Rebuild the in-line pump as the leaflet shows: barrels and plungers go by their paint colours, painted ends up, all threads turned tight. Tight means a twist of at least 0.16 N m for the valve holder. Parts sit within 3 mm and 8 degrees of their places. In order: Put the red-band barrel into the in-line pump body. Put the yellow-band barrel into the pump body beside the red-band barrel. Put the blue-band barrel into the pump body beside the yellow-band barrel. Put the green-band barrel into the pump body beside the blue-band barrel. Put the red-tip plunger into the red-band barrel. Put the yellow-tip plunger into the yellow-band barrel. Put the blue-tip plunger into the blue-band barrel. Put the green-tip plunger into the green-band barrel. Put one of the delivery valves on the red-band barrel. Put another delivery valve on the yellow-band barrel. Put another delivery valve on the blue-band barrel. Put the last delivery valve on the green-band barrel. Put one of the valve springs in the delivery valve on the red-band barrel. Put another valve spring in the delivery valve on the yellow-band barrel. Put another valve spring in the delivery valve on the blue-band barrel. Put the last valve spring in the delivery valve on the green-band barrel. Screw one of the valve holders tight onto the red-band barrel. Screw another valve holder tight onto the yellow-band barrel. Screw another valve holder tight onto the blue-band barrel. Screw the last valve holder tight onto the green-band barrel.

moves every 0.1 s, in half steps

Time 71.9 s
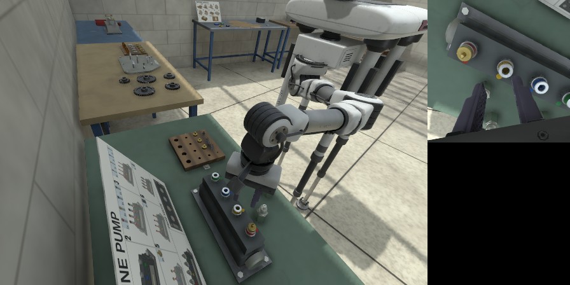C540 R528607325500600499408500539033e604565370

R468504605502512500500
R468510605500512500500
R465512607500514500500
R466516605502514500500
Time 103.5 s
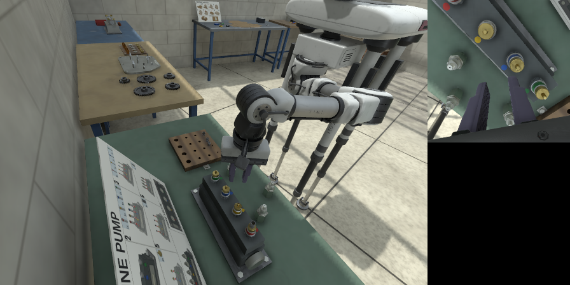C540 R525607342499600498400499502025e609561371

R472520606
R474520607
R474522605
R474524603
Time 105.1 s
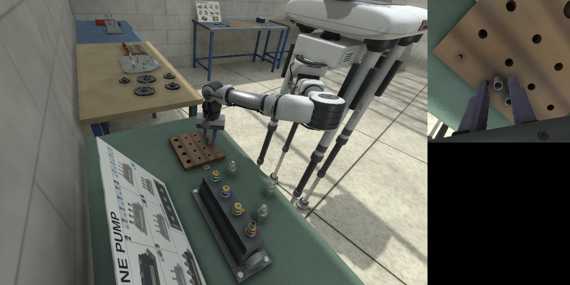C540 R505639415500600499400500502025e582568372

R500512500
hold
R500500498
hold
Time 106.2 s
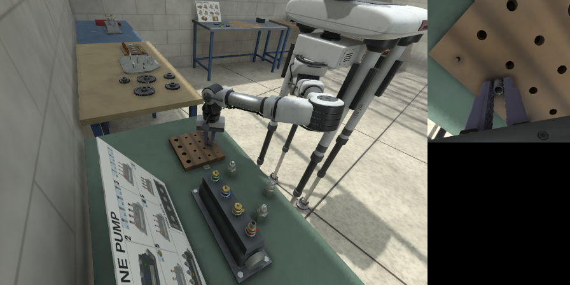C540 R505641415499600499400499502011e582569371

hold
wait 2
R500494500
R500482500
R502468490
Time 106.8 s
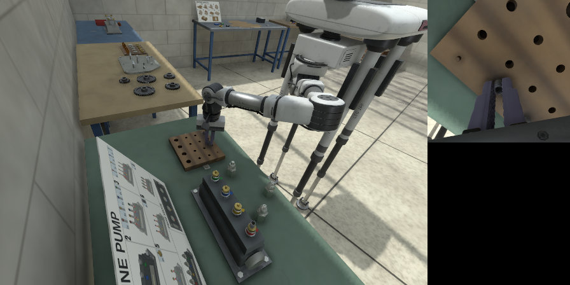C540 R505639415499600499400499502011e582568371

R506456475
R511450453
R514446429
R518448414
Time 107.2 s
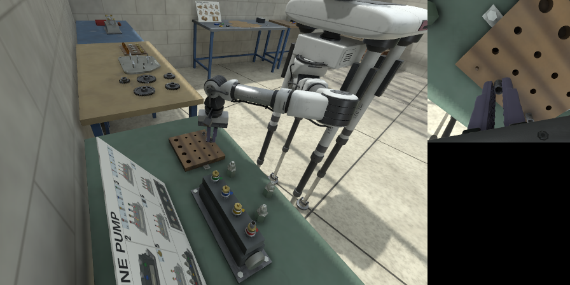C540 R507629405499600499400499502011e590564371

R519452410
R519456408
R519458406
R519462406
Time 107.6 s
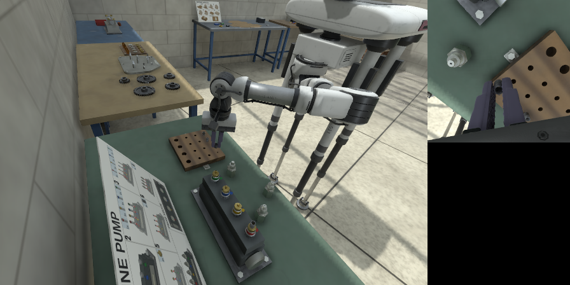C540 R511620388499600500400499502011e601561371

R519464406
R520466404
R520466404
R520468404
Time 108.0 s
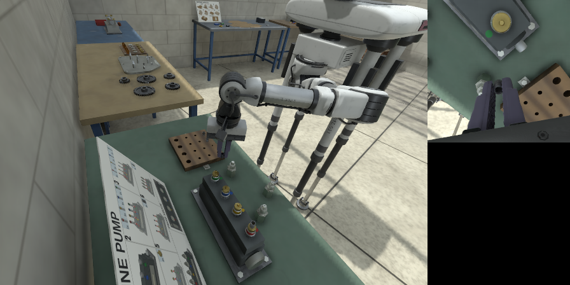C540 R517610365499600500400499502011e606560371

R520470404
R520474402
R521476400
R520480402
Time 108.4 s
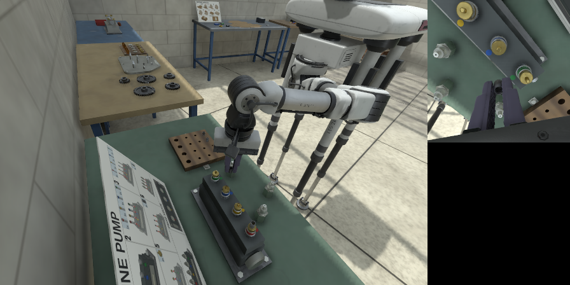C540 R521604343499600500400499502011e606560371

R517486406
R517496418
R513508433
R508516457
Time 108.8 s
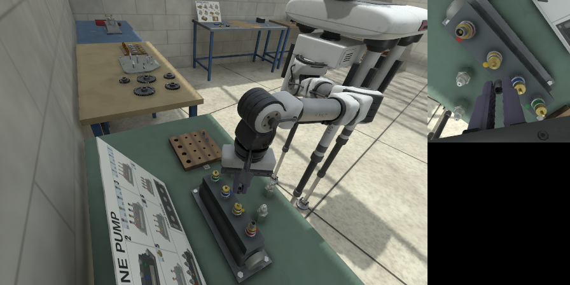C540 R525603325499600500400499502011e602561371

R503518480
R501514494500500500500
hold
R500502500
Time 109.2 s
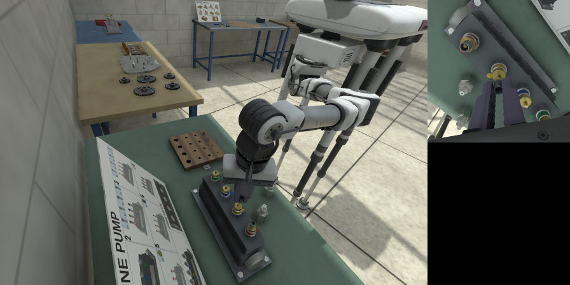C540 R526605323499600499400499502011e601562370

hold
hold
R500508502
R500516502
R500520500
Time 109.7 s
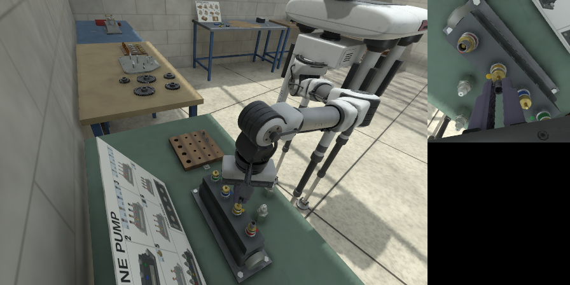C540 R526607323499600499400499502011e601563370

R500520500
R500516500
R500510500
R500504500
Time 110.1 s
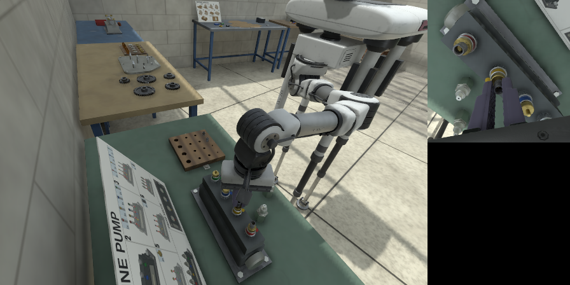C540 R526611323499600499400499502011e602565370

R500502500
hold
hold
R500502500500500500514
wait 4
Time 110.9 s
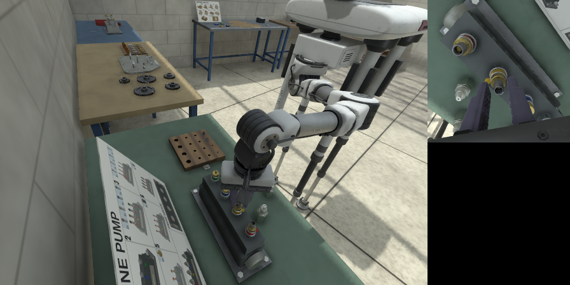C540 R526611323499600499400499502025e602565370

hold
R500492500
R500482500
R497476512
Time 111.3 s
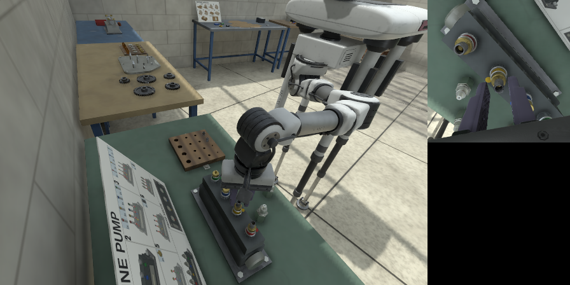C540 R526609323499600499400499502025e602564370

R493474529
R489480555
R484492580
R478504596
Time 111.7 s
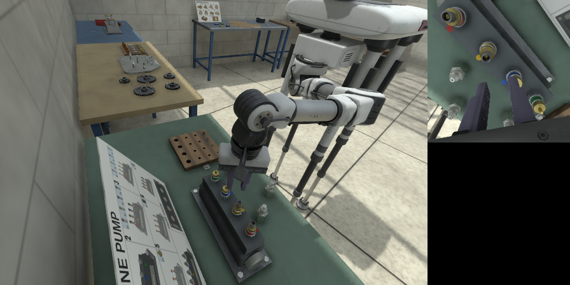C540 R523606334499600499400499502025e605561370

R477510599
R479516600
R479520602
R479522602
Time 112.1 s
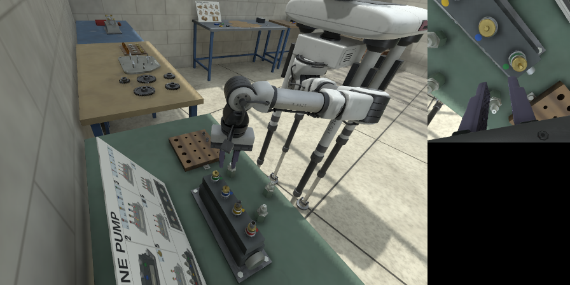C540 R518609356499600499400499502025e607560371

R477524599
R478526597
R479528600
R480528598
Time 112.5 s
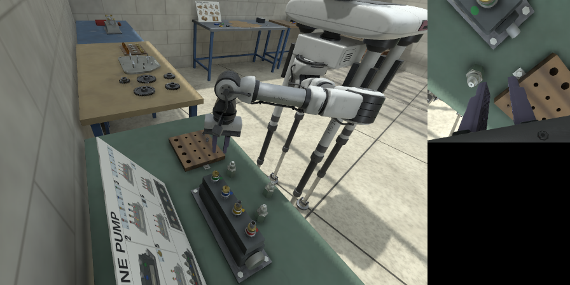C540 R514614375499600499400499502025e603561371

R478530597
R478532596
R480534596
R480538596
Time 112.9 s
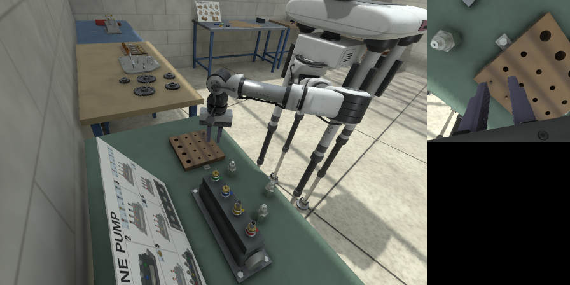C540 R508622399499600499400500502025e594562371

R480540596
R480542588
R483546576
R489546555
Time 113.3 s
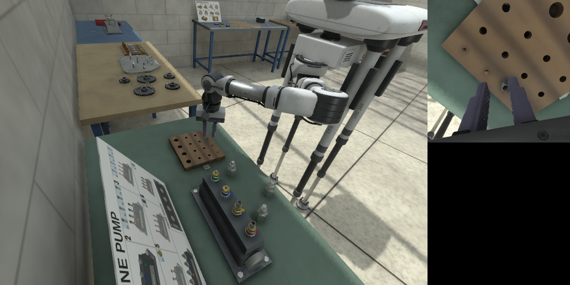C540 R504631418500600499400500502025e581564373

R495546532
R497540514
R499530504
R500518498
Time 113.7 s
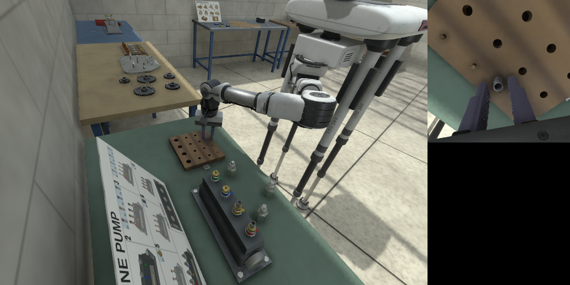C540 R503640422499600499400500502025e577568373

hold
hold
R500500500
hold
R500500500500500500475
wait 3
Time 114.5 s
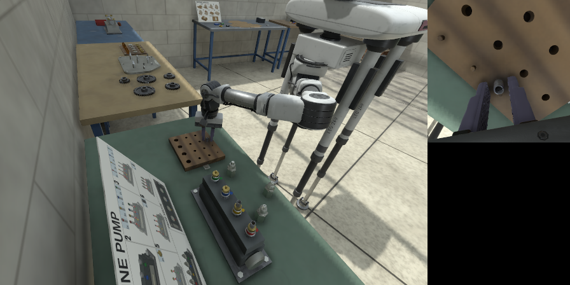C540 R503641422499600500400499502017e577569373

hold
hold
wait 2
R500494500
R500482500
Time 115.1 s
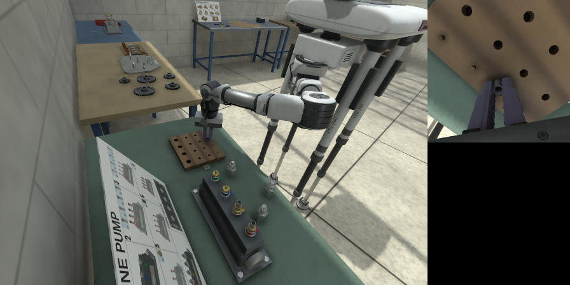C540 R503641422499600500400499502011e577569373

R500466490
R505452470
R510444447
R513442427
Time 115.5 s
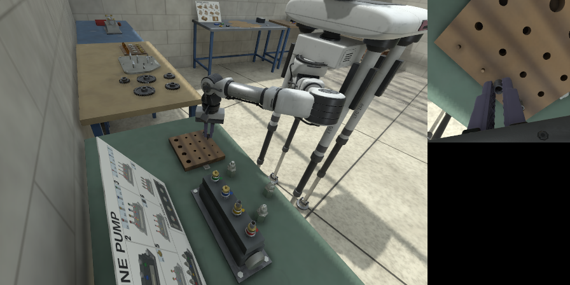C540 R504631416499600500400499502011e582564372

R514444413
R515448407
R516454403
R516456403
